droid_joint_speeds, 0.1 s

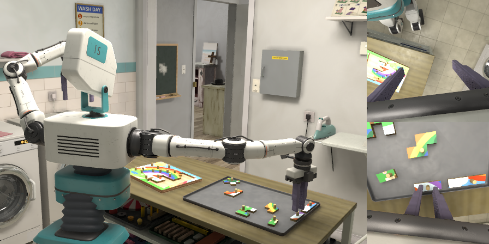R joints 78 94 -79 43 -88 90 -99, 222 -797 50, 0 0 -100, 74 -67 0, 26. L joints 157 39 -116 86 139 -113 46, 356 236 406, 0 0 -100, 0 100 0, 128. Torso joints 321. Base. Camera -1274 -709 697, 95 25 -21, 26 -97 2

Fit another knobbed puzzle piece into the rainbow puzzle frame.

[-0.18, -0.01, -0.24, -0.02, 0.32, -0.28, -0.02, 0.80, 0.00, -0.01, 0.00, -0.01, 0.00, 0.00, 0.00, 0.00, 0.000, 0.000, 0.000, 0.00]
